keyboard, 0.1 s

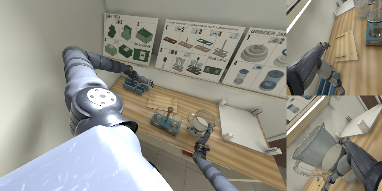R 405 675 289, -16 7 98, 99 0 16, 96, tips 15 -37 106, 21 130 107, 4 130 108, -12 131 104, -31 125 84. L -1 590 569, 0 100 0, -98 0 -19, 96, tips 15 36 106, 21 -130 107, 4 -131 108, -13 -131 105, -31 -124 85. Base. Head 55 50. Camera 775, 0 77 64, 100 0 0

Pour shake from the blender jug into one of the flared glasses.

R> w1
